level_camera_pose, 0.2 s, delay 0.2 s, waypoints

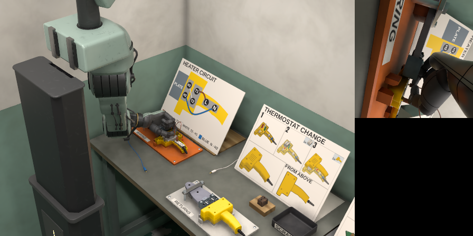R -16 1336 1909, 84 36 -40, 44 -4 89, 0, tips 20 45 128, 25 65 131, 8 54 75, -14 52 68. Camera 1396, 0 55 84, 100 1 0
R496834727584536460544496589000t500500500i500500500m500500500r500500500

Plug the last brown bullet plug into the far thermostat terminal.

R496836727584536460544497590000t504510495i502490493m500500501
